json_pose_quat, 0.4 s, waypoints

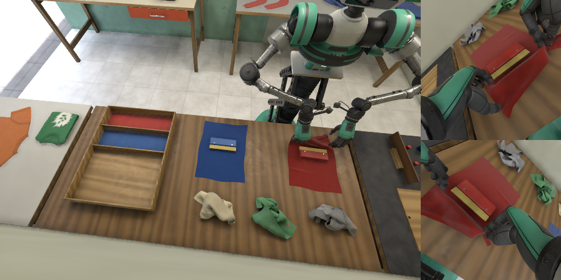R 413 -86 63, -29 5 -96, 95 16 -28, 0, tips 15 40 125, 24 51 126, 5 50 125, -13 47 121, -27 49 110. L 395 94 55, -7 -8 -99, -99 14 6, 56, tips 15 -11 125, 21 -83 126, 4 -83 126, -13 -83 122, -28 -85 110. Base. Camera 976 -518 962, -47 -5 -88, -12 99 1
{"right": {"position": [0.413, -0.086, 0.063], "rotation": [0.128, -0.644, -0.751, 0.075], "gripper": 0.000, "thumb": [0.015, 0.040, 0.125], "index": [0.024, 0.051, 0.126], "middle": [0.005, 0.050, 0.125], "ring": [-0.013, 0.047, 0.121], "little": [-0.027, 0.049, 0.110]}, "left": {"position": [0.395, 0.094, 0.055], "rotation": [0.053, 0.656, -0.753, 0.005], "gripper": 0.056, "thumb": [0.015, -0.011, 0.125], "index": [0.021, -0.083, 0.126], "middle": [0.004, -0.083, 0.126], "ring": [-0.013, -0.083, 0.122], "little": [-0.028, -0.085, 0.110]}, "base": [0.000, 0.000, 0.000]}

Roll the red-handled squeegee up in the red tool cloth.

{"right": {"thumb": [0.018, 0.070, 0.110], "index": [0.019, 0.033, 0.118], "middle": [0.005, 0.043, 0.121], "ring": [-0.013, 0.048, 0.121]}, "left": {"position": [0.388, 0.093, 0.034], "rotation": [0.019, 0.658, -0.752, 0.044], "thumb": [0.015, -0.012, 0.125], "index": [0.022, -0.082, 0.126], "middle": [0.004, -0.082, 0.126]}}
